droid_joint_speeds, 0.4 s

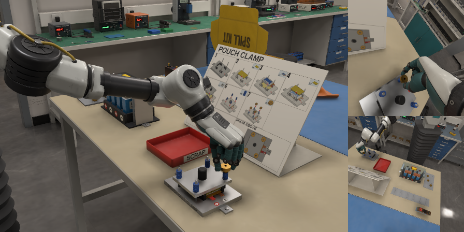R joints -3 64 57 33 -54 69, 276 -804 77, 0 0 -100, 12 -99 0, 5, tips 4 32 125, 25 61 126, 6 44 69, -10 41 62, -21 41 56. Torso joints 415. Base. Camera -400 -1069 514, 79 47 -40, 51 -86 -1

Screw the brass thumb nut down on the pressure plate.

[0.00, 0.00, 0.00, 0.00, 0.00, 0.00, 1.00, 0.014, -0.001, -0.004, -0.011, 0.002, 0.000, 0.000, 0.000, 0.003, 0.000, 0.000, 0.000, -0.001, 0.000, 0.003, 0.000, 0.000, 0.000, 0.000]
